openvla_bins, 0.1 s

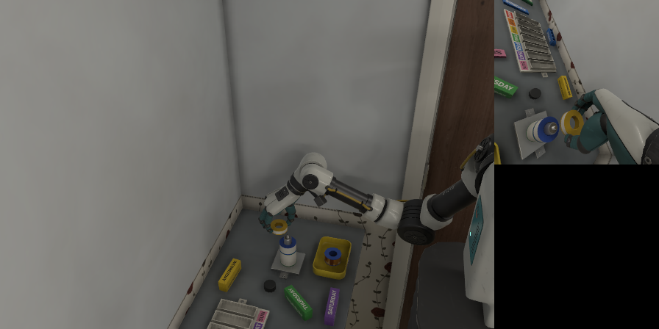R 95 183 1442, 2 73 69, -95 22 -20, 44, tips 15 15 124, 24 74 126, 6 74 125, -10 43 57, -22 42 52. Base. Camera 1932, -7 -82 -57

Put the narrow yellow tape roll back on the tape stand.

134 129 125 128 125 126 77 128 126 129 129 129 129 127 129 129 128 128 128 128 128 128 128 128 128
